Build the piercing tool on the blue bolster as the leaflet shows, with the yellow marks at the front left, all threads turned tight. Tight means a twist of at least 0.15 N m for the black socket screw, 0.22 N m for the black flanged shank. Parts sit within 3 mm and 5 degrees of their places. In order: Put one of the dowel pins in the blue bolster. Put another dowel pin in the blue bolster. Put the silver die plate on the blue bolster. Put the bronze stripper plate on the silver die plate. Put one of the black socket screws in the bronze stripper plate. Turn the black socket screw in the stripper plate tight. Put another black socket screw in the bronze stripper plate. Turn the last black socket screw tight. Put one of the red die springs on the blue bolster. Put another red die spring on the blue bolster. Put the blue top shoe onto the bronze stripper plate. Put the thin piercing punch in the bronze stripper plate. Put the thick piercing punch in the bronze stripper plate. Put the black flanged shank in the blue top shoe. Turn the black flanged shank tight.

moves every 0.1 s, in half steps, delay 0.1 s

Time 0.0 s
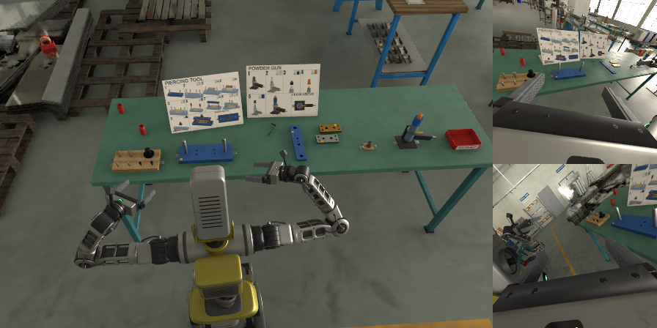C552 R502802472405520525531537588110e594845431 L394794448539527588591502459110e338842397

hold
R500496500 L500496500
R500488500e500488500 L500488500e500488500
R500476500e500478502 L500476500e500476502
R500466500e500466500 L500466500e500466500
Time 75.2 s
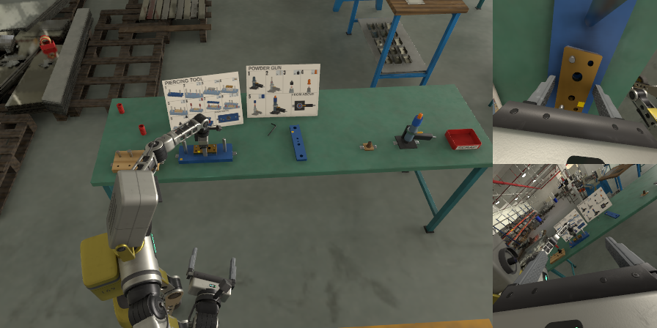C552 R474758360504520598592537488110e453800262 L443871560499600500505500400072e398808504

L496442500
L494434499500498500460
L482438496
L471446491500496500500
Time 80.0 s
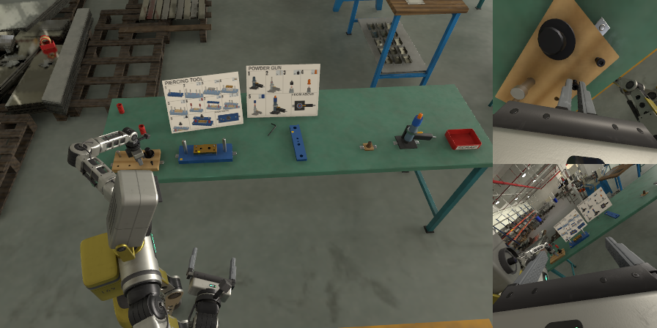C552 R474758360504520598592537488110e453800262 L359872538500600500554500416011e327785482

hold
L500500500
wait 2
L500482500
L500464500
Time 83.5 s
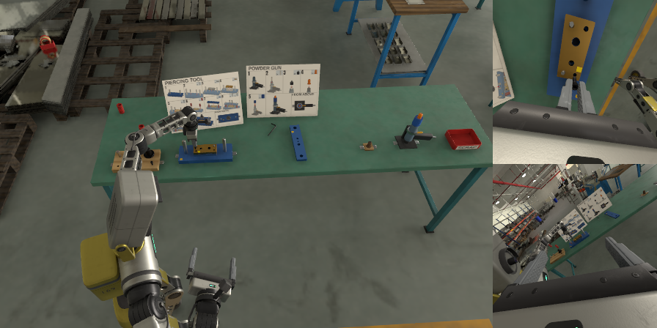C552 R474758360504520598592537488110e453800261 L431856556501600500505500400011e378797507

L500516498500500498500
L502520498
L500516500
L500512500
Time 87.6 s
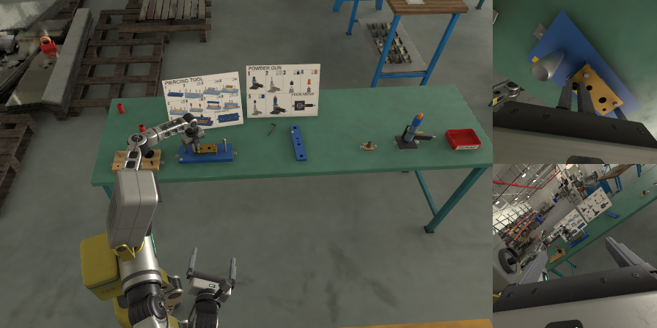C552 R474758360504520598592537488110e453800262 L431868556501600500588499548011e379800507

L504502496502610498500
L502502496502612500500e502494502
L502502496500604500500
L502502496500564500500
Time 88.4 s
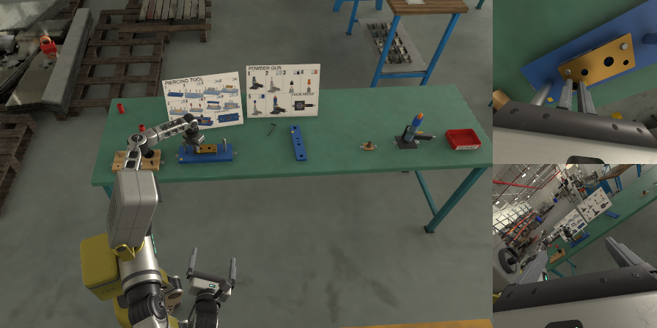C552 R474758360504520598592537488110e454800262 L431868556501600501581499442011e379799507

L500502496498500500508
hold
hold
L500500500500492500500
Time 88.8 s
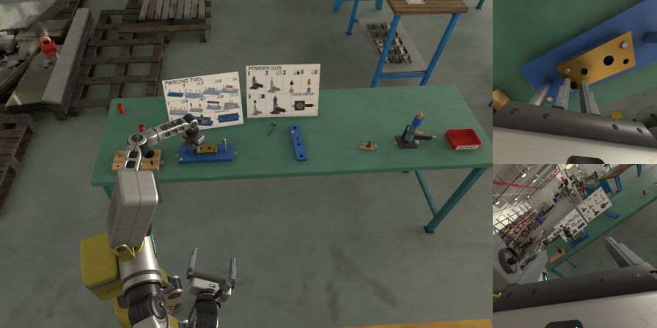C552 R474758360504520598592537488110e454800262 L431868556501600500581499442019e379799507

L502500500500454500500
L502498502498414500500
L500498500498398500500
L500500500498394500500
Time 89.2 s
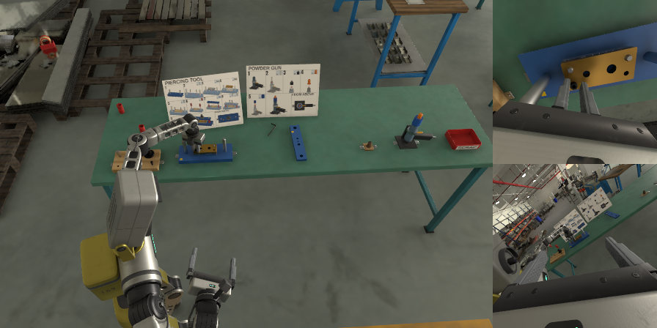C552 R474758360504520598592537488110e454800262 L431868556501600500596499471019e380800507

L500500500498394500500
L500498500498394500500
L500498500498394500500
L500500502498394500500
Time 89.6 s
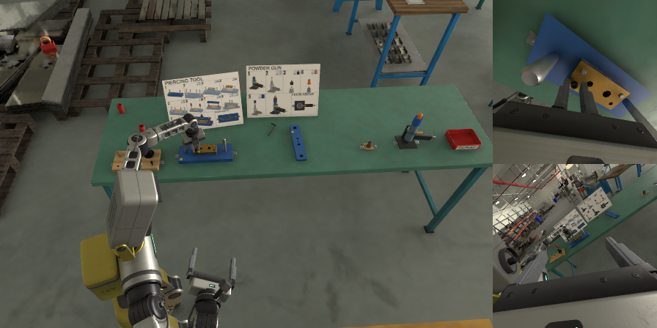C552 R474758360504520598592537488110e454800262 L431868556502600500588498548019e379800507

L500500502498394500500e500496500
L500500500498392500500
L500498500498392500500
L500498500496394500500
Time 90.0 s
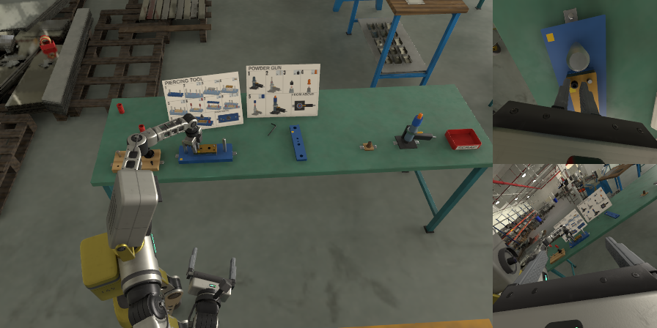C552 R474758360504520598592537488110e454800262 L431868556502600500526499596019e379800507

L500500500496394500500
L500500500498394502500
L500498500498394502500
L500498500498394500500e498494500
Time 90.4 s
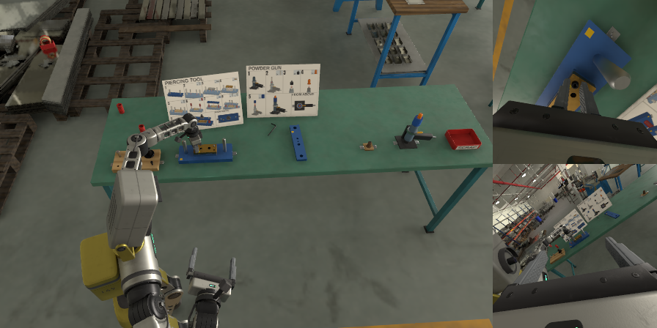C552 R474758360504520598592537488110e454800262 L431867556502600500449501586019e379800507

L500500500498394500500
L500500500498394500500
L500500500498394500500
L500498500498394500500
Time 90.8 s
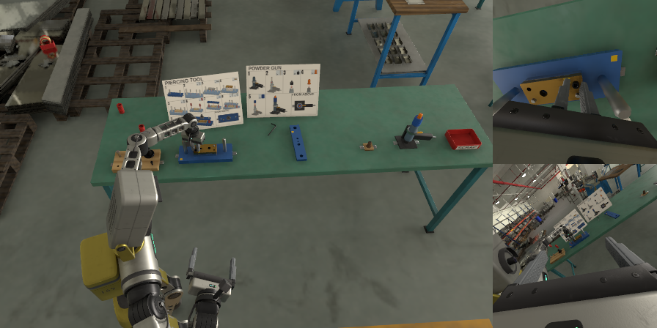C552 R474758360504520598592537488110e454800262 L431867556502600500403502524019e379800507

L498498500498392500500
L500500500498392500500
L500500500498394500500e502494502
L500500500498394500500
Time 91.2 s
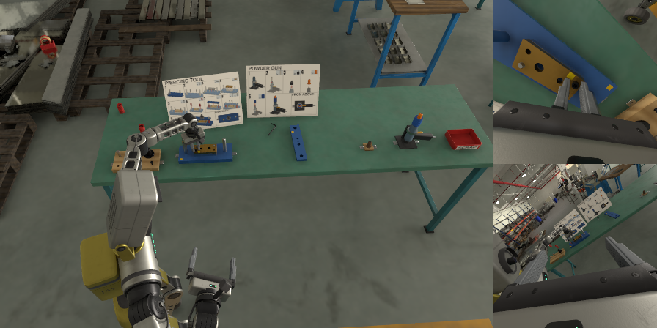C552 R474758360504520598592537488110e454800262 L431867556502600500415502447019e379800507

L500498500498394500500
L500500500498394500500
L500500500498394500500
L500498500498400500500
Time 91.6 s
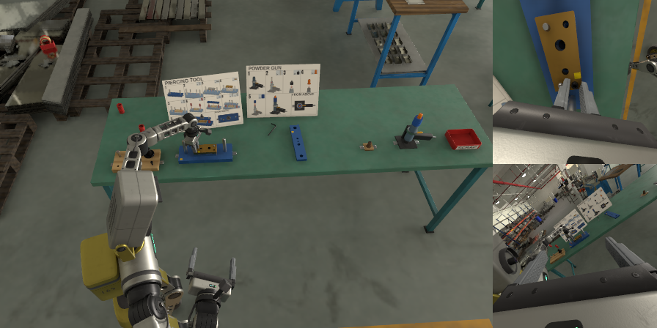C552 R474758360504520598592537488110e453800261 L431867556502600500479500402019e379799507

L500498500500438500500
L500500500500478500500
hold
L500500500500500500481
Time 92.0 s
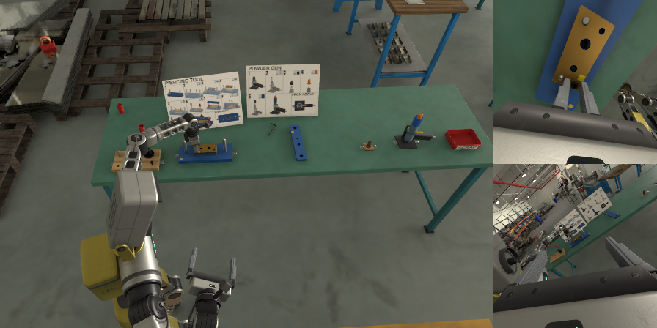C552 R474758360504520598592537488110e453800261 L431867556502600500526500404019e379799507

hold
hold
hold
L500500500500508500500
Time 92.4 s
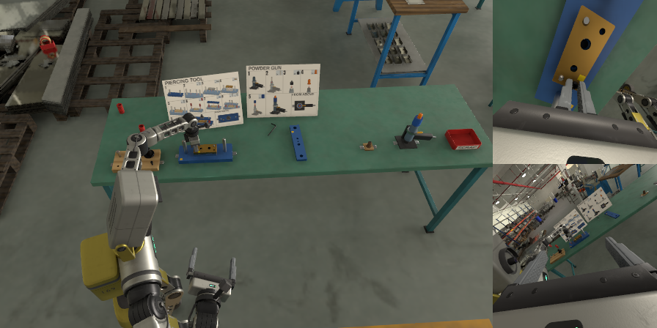C552 R474758360504520598592537488110e453800261 L431867556502600500527500404011e379799507

L500500500500544500500
L500500500502584500500
L500500500502602500500
L500500500502606500500
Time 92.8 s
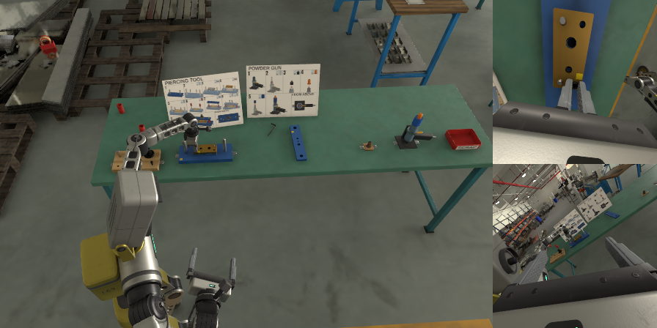C552 R474758360504520598592537488110e453800261 L431867556502600500485500401011e379800507

L500500500502606500500e500494500
L500500502504606500500
L500500502504606498500
L500500502504608498500
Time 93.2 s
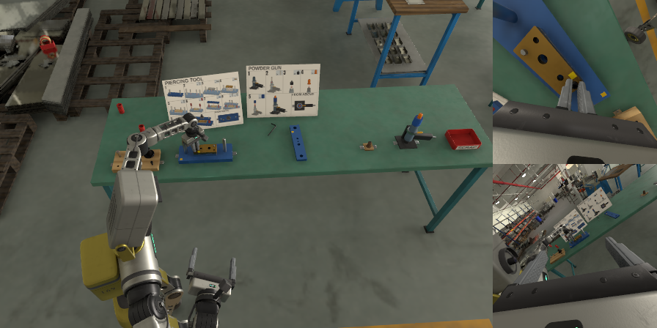C552 R474758360504520598592537488110e454800262 L431867556501600500419501442011e379799507

L502500502502608498500
L502500502502606498500
L502500502504606498500
L502500502504606498500
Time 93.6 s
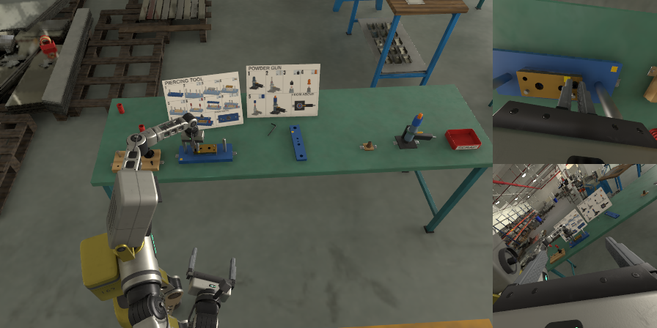C552 R474758360504520598592537488110e454800262 L431867556502600500402502518011e379800507

L504500502502606498500
L504500502502606498500e502496500
L504500500502606498500
L502500500502606498500
